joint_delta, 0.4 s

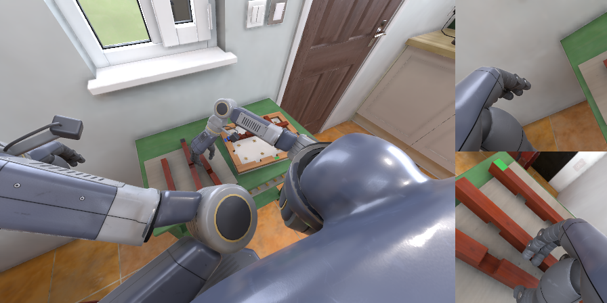R joints 58 57 -76 87 89 -82 -63, 461 -194 823, 0 -1 -100, 8 100 -1, 33, tips 15 23 125, 24 71 126, 7 71 125, -9 40 66, -21 39 60. L joints -71 87 54 119 -79 -97 -42, 419 118 1061, 0 0 -100, -100 0 0, 96, tips 15 12 123, 21 -106 124, 4 -106 125, -13 -107 122, -28 -104 102. Torso joints 517. Base. Camera 94 -46 1371, 50 -36 -79, -58 -81 0

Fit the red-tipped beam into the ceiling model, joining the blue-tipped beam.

R502483491489487510484500t500500500i500500500m500500500r500500499l500500500 B500500500
